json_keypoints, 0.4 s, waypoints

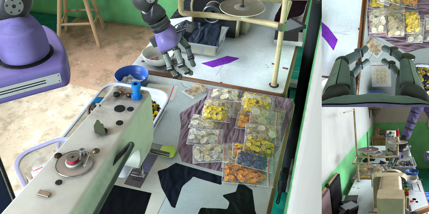R 491 -183 842, 37 -26 -90, -61 -79 -2, 30, tips 18 -23 147, 18 23 147, -18 23 146, -18 -23 146. Camera 4 -1165 1532, 30 74 -60, 91 -41 -5
{"arm": {"points": [447.5, -152.2, 949.4, 506.6, -163.2, 842.6, 476.1, -202.5, 841.4], "thumb": [18.4, -23.2, 147.0], "index": [18.4, 22.6, 146.6], "middle": [-18.4, 22.9, 146.3], "ring": [-18.4, -22.9, 146.3]}}

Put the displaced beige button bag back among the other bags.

{"arm": {"points": [473.3, -165.5, 931.6, 541.3, -182.4, 831.0, 512.7, -223.3, 830.9], "thumb": [18.4, -23.3, 147.0], "index": [18.4, 22.5, 146.6], "middle": [-18.4, 24.3, 146.4], "ring": [-18.4, -24.3, 146.4]}}
